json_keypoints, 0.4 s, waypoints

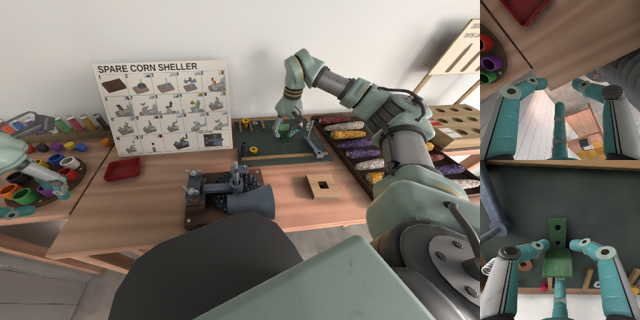R 518 -387 30, 0 0 -100, 70 71 0, 38, tips 0 -27 146, 23 13 147, -24 14 146. L 395 266 149, 1 0 -100, -27 -96 -1, 45, tips 0 30 146, 27 -15 147, -26 -16 146. Base. Head -22 47. Camera 99 -30 429, 63 -25 -73, -37 -93 0
{"right": {"points": [517.8, -387.5, 150.3, 497.8, -407.9, 30.2, 538.7, -366.8, 30.4], "thumb": [0.0, -27.2, 146.2], "index": [22.5, 13.1, 146.8], "middle": [-24.0, 14.0, 146.5]}, "left": {"points": [393.9, 265.8, 268.5, 386.1, 235.1, 148.3, 403.6, 297.6, 148.7], "thumb": [0.0, 30.4, 146.4], "index": [26.7, -15.2, 146.9], "middle": [-25.9, -15.6, 146.1]}, "base": [0.0, 0.0, 0.000], "head": [-0.384, 0.821]}

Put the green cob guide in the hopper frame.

{"right": {"points": [518.2, -386.5, 150.3, 503.1, -402.7, 30.4, 533.6, -372.0, 30.3], "thumb": [0.0, -20.6, 146.2], "index": [14.5, 8.4, 146.9], "middle": [-17.7, 9.8, 146.5]}, "left": {"points": [394.3, 264.8, 268.3, 386.0, 235.5, 147.6, 403.7, 298.7, 148.9], "thumb": [0.0, 30.7, 146.4], "index": [26.8, -15.4, 146.9], "middle": [-26.6, -17.0, 146.4]}, "base": [-0.1, 0.3, 0.000]}
